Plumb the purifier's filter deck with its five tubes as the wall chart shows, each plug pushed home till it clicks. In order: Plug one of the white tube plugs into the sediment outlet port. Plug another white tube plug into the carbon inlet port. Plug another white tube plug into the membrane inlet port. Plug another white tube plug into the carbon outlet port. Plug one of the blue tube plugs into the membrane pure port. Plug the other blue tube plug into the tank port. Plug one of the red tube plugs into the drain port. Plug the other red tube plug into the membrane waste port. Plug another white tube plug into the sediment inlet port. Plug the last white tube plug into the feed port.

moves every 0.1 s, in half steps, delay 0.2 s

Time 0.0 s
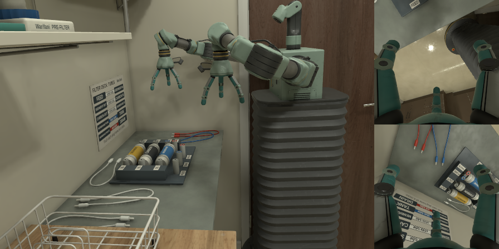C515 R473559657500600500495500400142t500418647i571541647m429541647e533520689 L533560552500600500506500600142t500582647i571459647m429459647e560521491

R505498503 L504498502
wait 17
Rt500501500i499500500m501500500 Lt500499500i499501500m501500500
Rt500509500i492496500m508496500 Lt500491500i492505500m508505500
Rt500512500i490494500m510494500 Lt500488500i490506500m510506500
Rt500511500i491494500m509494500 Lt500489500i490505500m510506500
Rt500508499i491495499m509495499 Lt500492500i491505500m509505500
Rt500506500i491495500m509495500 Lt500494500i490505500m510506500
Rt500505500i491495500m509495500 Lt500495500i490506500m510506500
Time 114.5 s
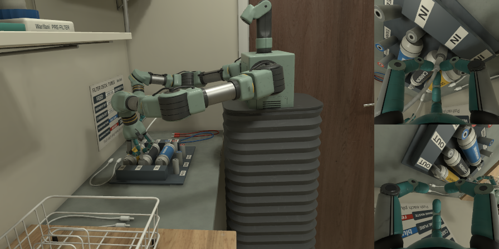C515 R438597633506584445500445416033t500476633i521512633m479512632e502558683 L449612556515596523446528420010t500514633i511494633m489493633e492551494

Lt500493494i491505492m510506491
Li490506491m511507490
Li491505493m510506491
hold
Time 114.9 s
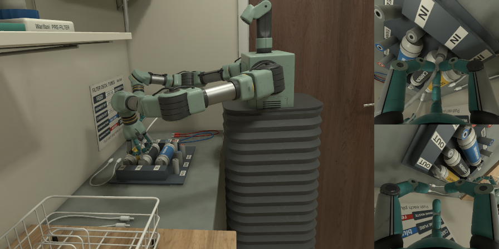C515 R438597633506584445500445416033t500476633i521512633m479512632e502558683 L449612556515596523446528420009t500513632i510495632m489493633e492551494

hold
L503504499m510506492
L502512501
L503520499
L504526500t500492495i489506492m511507491
L504528500t500491494i488507491m513508489
L504528500i487508490m514509489
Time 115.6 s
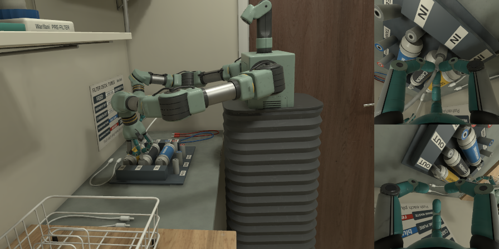C515 R438597633506584445500445416033t500476633i521512633m479512632e502558683 L448613557515596524446528420009t500513632i510494631m489493632e492551494

Lt500491494
L504526500496500498500
L504522500
L504520500496500500500
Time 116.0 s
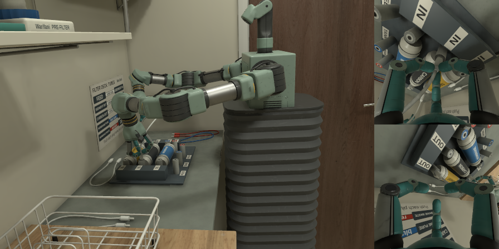C515 R438597633506584446500445416033t500476633i521512633m479512632e502558683 L448614556514596524446528420010t500513631i510493630m489493632e492552495

hold
L505522498
hold
hold
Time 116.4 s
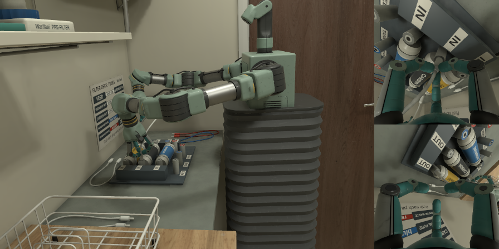C515 R438597633506584445500445416033t500476633i521512633m479512632e502558683 L448615556514596522446526420010t500513630i511493630m489492632e491552495

L505512498t500495498i493505497m508505495
L504502497t500501500i499500500m500501500
L504500497t500502500i501500500m499499500
L504500497t500503500i502499500m497499500
L503496495504500497500t500504500i504498500m496498500
L501494489509500496500t500508501i508496501m492496500
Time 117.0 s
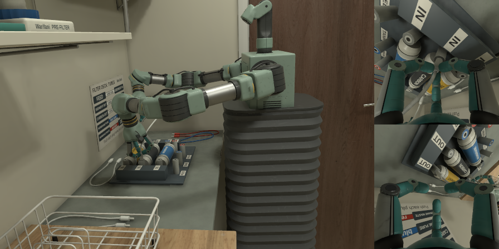C515 R438597633506584445500445416033t500476633i521512633m479512632e502558683 L448615556515597522446526420011t500513630i511493630m488492632e491552495

L494490481516500490500t500508501i508496502
L487488473522500487500t500506502
L477480461526500484500i503499502m497499501
L473470452529500483500
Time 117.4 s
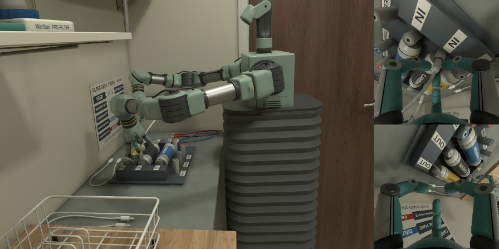C515 R438597633506584446500445416033t500476633i521512633m479512632e502558684 L448615555517595525447530421026t500521631i517489630m482489632e492552494

L468452448529500483500
L470436449525500486500
L476424459519500489500
L484420469513500493500
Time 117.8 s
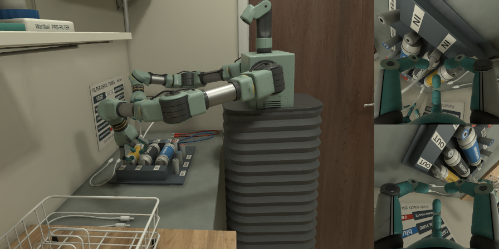C515 R437597633506584446500445416033t500476633i521512633m479512632e502558683 L444611549526589538450546426032t500524632i520488632m479488633e492552493

L493440483
L497462492504500497500
hold
hold
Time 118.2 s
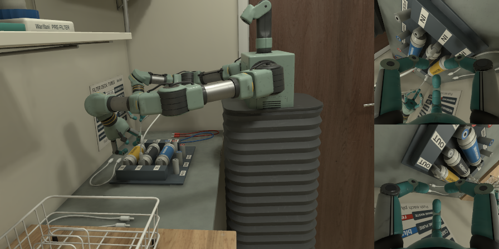C515 R438597633506584446500445416033t500476633i521512633m479512632e502558684 L440599543530584546453555431032t500524632i521488632m479488633e491545495

hold
hold
hold
hold
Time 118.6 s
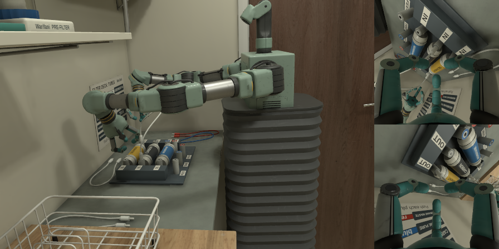C515 R438597633506584446500445416033t500476633i521512633m479512632e502558684 L440598543531583546453555431032t500524632i521488632m479488633e490545496

L506498501
L508500502
hold
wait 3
B501504497
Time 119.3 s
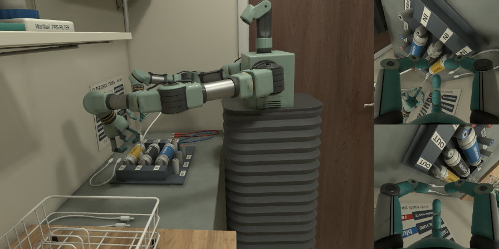C515 R438597633506584446500445416033t500476633i521512633m479512632e502558684 L440598543531583546453555431032t500524632i521488632m479488633e491545495

B504516488
L504498497 B507530478
B509539471
B509538473
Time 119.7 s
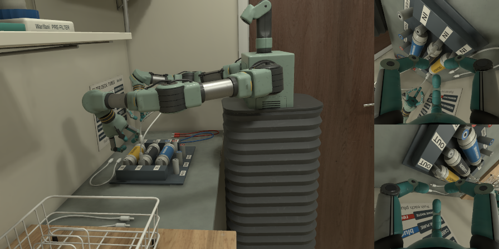C515 R438597634504583445498445417033t500476633i521512633m479512632e504558680 L438598544532584545451555432032t500524632i521488632m479488633e486545493

B507529480
hold
hold
hold
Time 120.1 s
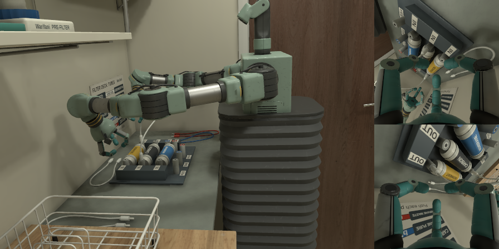C515 R436597626502584446493446416033t500476633i521512633m479512632e506558673 L431599536535583544448556436032t500524632i521488632m479488633e478545487

hold
hold
hold
hold
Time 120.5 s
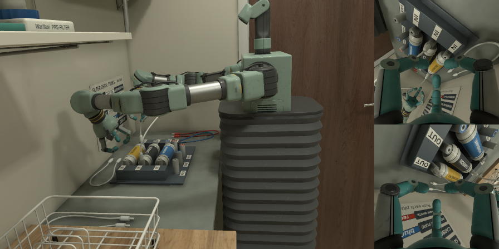C515 R438597631501583445493445417033t500476633i521512633m479512632e506558674 L432598541534584543447555435032t500524632i521488632m479488633e478545488

hold
hold
hold
hold
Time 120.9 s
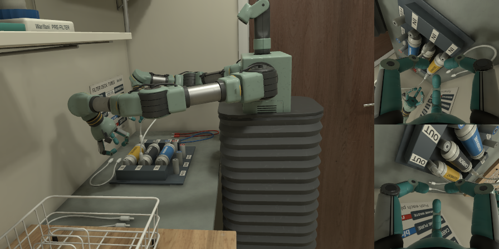C515 R437597628502584445493446416033t500476633i521512633m479512632e506558673 L431599538535583544447556436032t500524632i521488632m479488633e478545487

hold
hold
L504498497500498500500
L503492499494492499500
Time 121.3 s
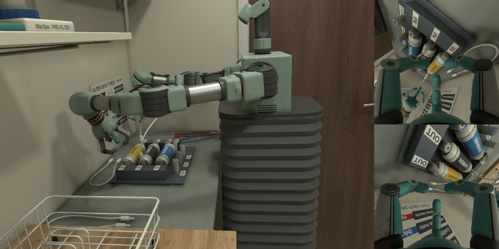C515 R437597630501584445493445417033t500476633i521512633m479512632e506558674 L432598540534583543447555435032t500524632i521488632m479488633e478545487

L500486500487484498500
L495476502481476497500
L490472502476468494500
L488466501473462495500
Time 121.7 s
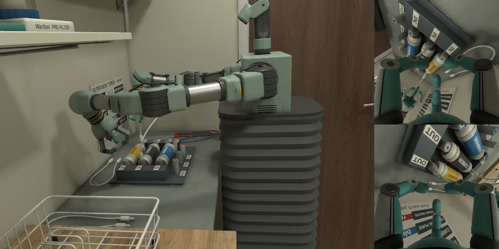C515 R437597629501584445493445417033t500476633i521512633m479512632e506558674 L431597539533585541452552429032t500524632i521488632m479488633e478544487

L486466502471460494500
L484468501471458494500
L481472502472458497500
L479478501472456497500
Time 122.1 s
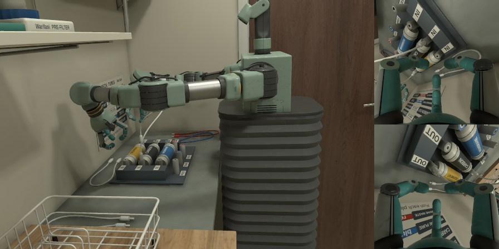C515 R437597629501584445493445417033t500476633i521512633m479512632e506558674 L428593539528589535467544416032t500524632i521488632m479488633e477541488

L478484500474456498500
L478492500474456498500
L478498500475456501500
L476508499475456501500
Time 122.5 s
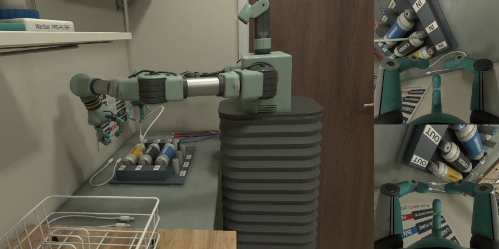C515 R437597629501584445493445417033t500476633i521512633m479512632e506558674 L424590539522593528489531405032t500524632i521488632m479488633e476537492

L476516499476454503500
L475528501478454504500
L476536499478454504500
L477548502479454505500
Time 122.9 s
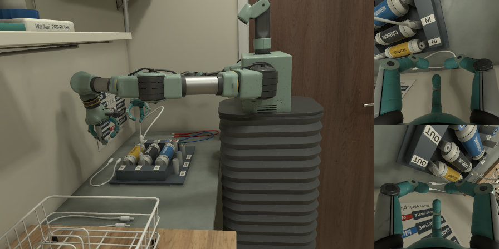C515 R437597629501584445493445417033t500476633i521512633m479512632e506558674 L420592539516597520512518402032t500524632i521488632m479488633e475535496

L478558500478454507500
L478574500480452508500
L479586501480454508500
L480598499482454509500
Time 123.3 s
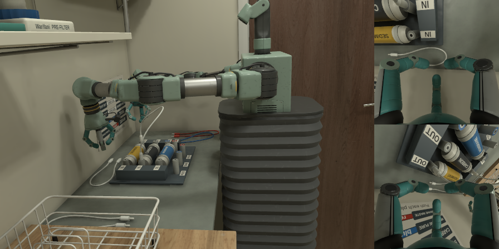C515 R437597629501584445493445417033t500476633i521512633m479512632e506558674 L414601539508599510539506408032t500524632i521488632m479488633e474540502

L485608499484456510500
L489608499487464509500
L494600499491474509500
L498584499
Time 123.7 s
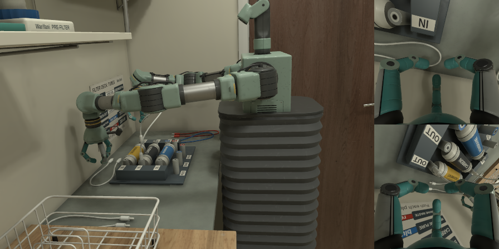C515 R437597629501584445493445417033t500476633i521512633m479512632e506558674 L411615539503600503558501418032t500524632i521488632m479488633e474547506

L501568498498492504500
L504544497
hold
hold
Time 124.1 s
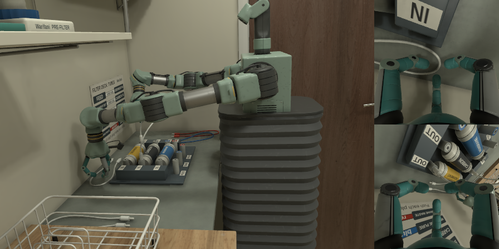C515 R437597629501584445493445417033t500476633i521512633m479512632e506558674 L409630539500600500565500424032t500524632i521488632m479488633e475557513

hold
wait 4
L508494497
hold
hold
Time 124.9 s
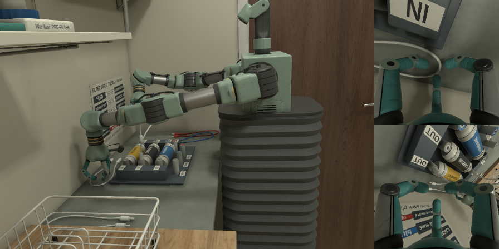C515 R437597629501584445493445417033t500476633i521512633m479512632e506558674 L409631539500600500565500424032t500524632i521488632m479488633e475557513

hold
L508496497
hold
hold
